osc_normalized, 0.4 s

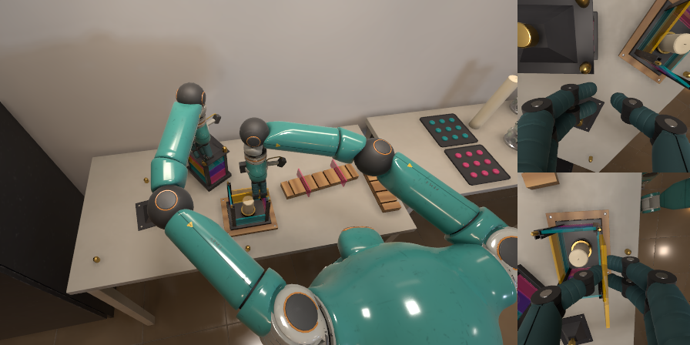R 408 187 225, -9 -4 -100, -99 9 9, 0, tips 0 -7 145, 12 8 146, -12 8 146. L 572 326 244, 0 0 -100, -91 -42 0, 14, tips 0 16 145, 12 -16 146, -12 -15 146. Base. Camera -37 333 953, 56 -19 -80, -28 -96 3

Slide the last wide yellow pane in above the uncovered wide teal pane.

[0.000, 0.001, -0.098, 0.000, 0.000, 0.000, 1.00, 0.000, 0.000, 0.000, 0.000, 0.000, 0.000, 0.000, 0.000, 0.000, 0.000, 0.000, 0.000, 0.000, 0.000, 0.000, 0.77, 0.000, 0.000, 0.000, 0.000, 0.000, 0.000, 0.000, 0.000, 0.000, 0.000, 0.000, 0.000]
